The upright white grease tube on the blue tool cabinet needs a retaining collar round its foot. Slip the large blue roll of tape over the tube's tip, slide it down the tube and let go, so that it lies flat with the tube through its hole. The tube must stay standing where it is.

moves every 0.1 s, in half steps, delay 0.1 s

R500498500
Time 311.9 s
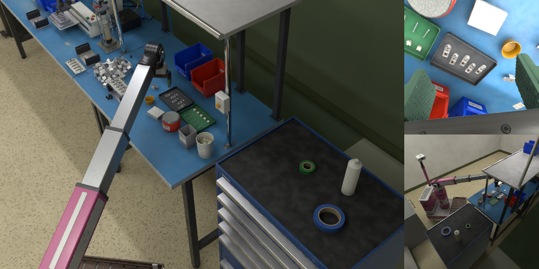C545 R436851681500600500401500514094e428810659

R498496490502498500500
R493494474502496498500
R491490450506492496500
R486486426510488494500
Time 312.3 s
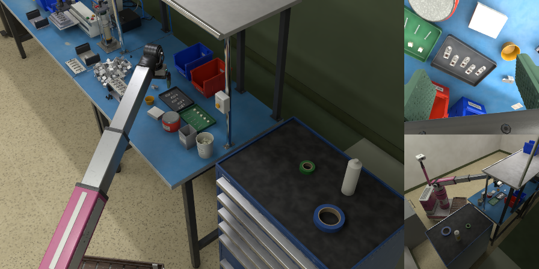C545 R435850676501600502401501511094e426809653

R487484404512486492500
R489482394512484490500
R493482390512482488500
R497484390512480488500
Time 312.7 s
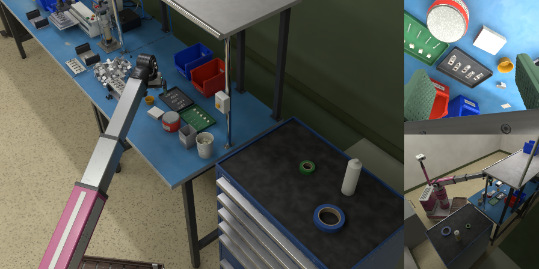C545 R433847654508599512400508500094e420807627

R503484392514480486500
R507486392514482486500
R511486392512482484500
R517486391511482482500
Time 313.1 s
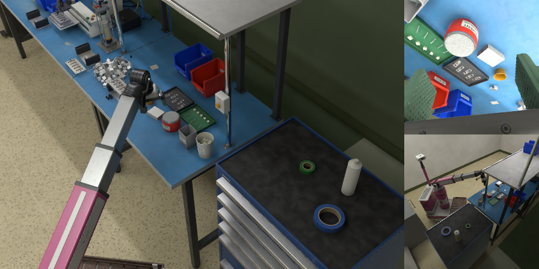C545 R434844631516596523403519487094e417807599

R523488391509482480500
R529488393509482478500
R535490395507482476500
R539490397507484476500
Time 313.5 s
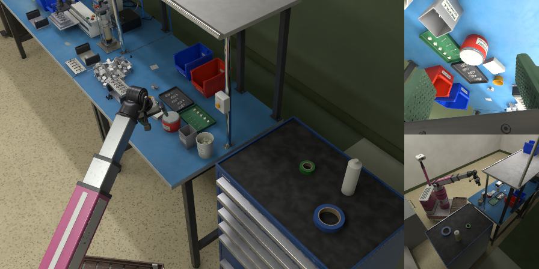C545 R440842608527591533410536476094e416809572

R545490397505486476500
R549492399503486474500
R553494400501488472500
R557494402499488472500
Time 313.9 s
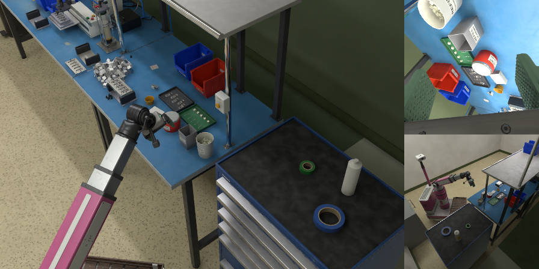C545 R450840586540583539421553468094e419812548

R563494406495490470500
R567494408493492470500
R572496410491492470500
R576496412489492470500
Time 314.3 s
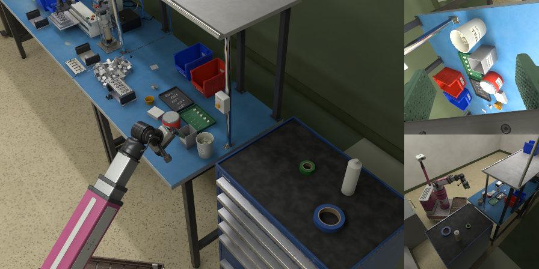C545 R464839566554575539437567460094e424815530

R578496414487494472500
R580496416485496472500
R584498420481496473500
R586498422479496475500
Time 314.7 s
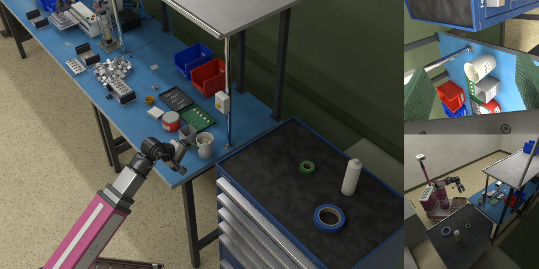C545 R481839547567566534453573450094e433819516

R588500426477496477500
R590500427477498477500
R594502429475498479500
R594502431473498481460
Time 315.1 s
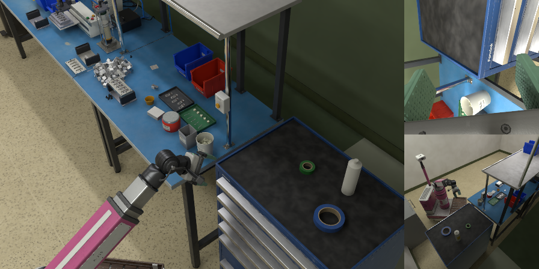C545 R500840531576559526467570437094e445822506

R596502435471498481460
R596502439472498483460
R598504441472496485486
R600504441470496487500
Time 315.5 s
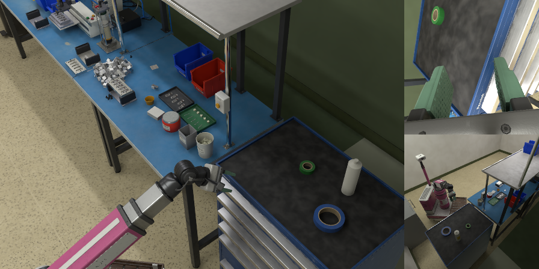C545 R521840517583554516477559423040e460825498

R603506445470498489500
R603504447472498489500
R603506449472498491500
R603508453470496493500
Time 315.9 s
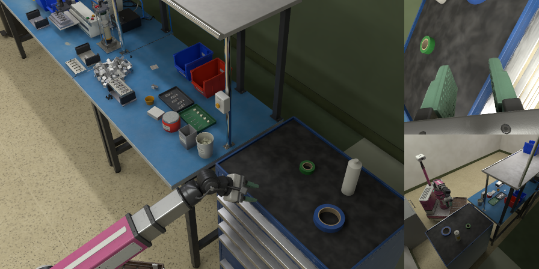C545 R542842505587550507483542411040e478827492

R605508457472496493500
R607510459472496493500
R607510461474496495500
R605512463474496497500
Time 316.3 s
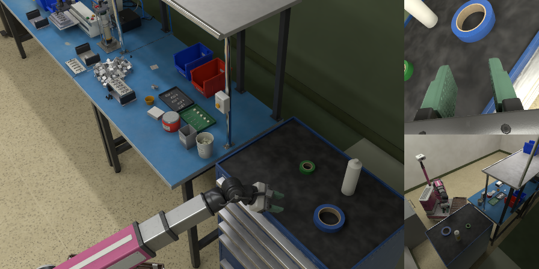C545 R565845495589546500488524404040e499830488

R605514465476498499500
R605518469476498501500
R605520473478498503500
R603522477482498505500
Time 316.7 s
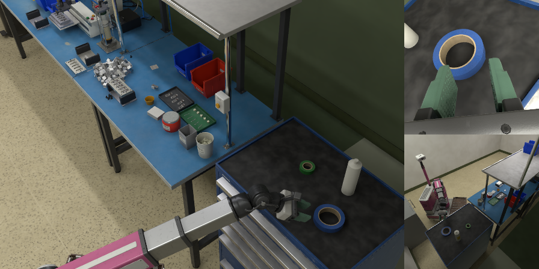C545 R588849488588546494490507401040e521833485

R594524483488500506500
R578524492494502506500
R558522498
R538518501498502502500
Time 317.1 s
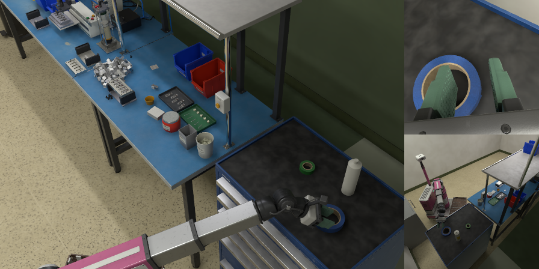C545 R606855485586549491489501401040e539836485

R518510501
R506502502
hold
hold
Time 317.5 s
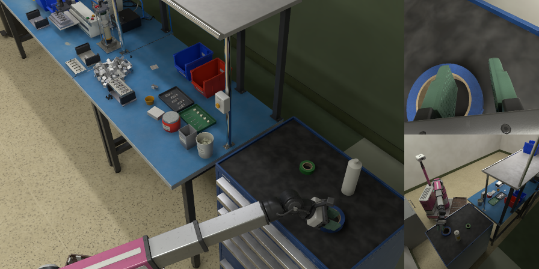C545 R608857485586550490489500401040e542838485

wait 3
R496494502
hold
R496494502
hold
hold
R500508504
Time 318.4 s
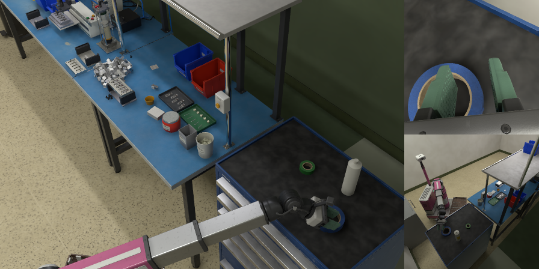C545 R608856486586550490489500401040e542837485

R502518508
R502528508
R500534504
R498530502
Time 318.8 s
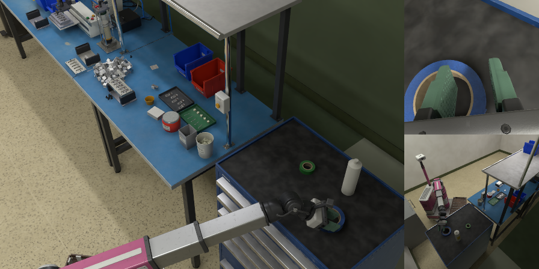C545 R609862487586550490489500401040e543843486

R498520502500500502500
R498512502
R498506502500500500500
hold
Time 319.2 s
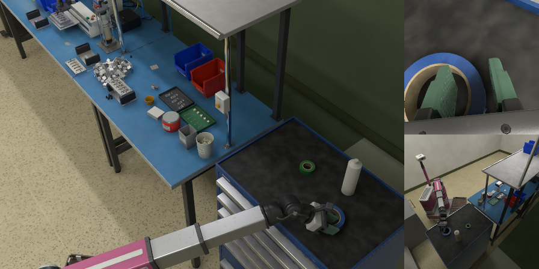C545 R609866487586550490488500401040e543846486

R498498500
R498498500500500500460
hold
hold
hold
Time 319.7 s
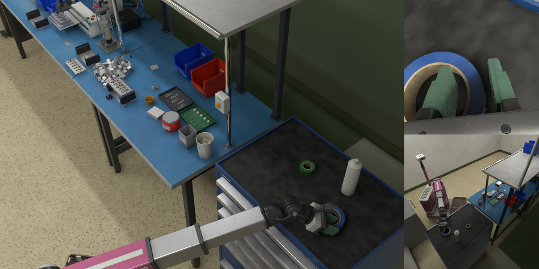C545 R609866487586550490489500401020e543846486

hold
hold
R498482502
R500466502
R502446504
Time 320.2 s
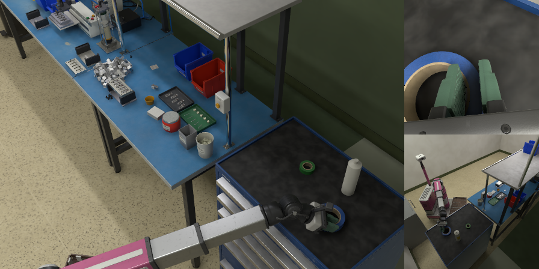C545 R609863487586550490489500401019e543844486

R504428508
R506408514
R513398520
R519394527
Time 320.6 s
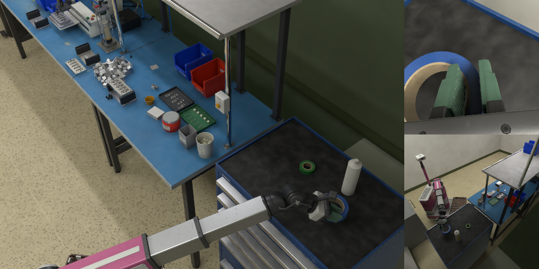C545 R611846489586551490488500401019e545828488

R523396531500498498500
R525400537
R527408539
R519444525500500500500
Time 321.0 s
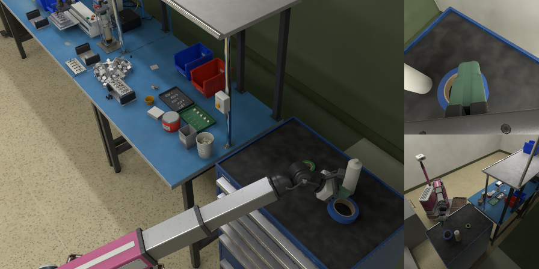C545 R616826496586550491489500401000e551809495

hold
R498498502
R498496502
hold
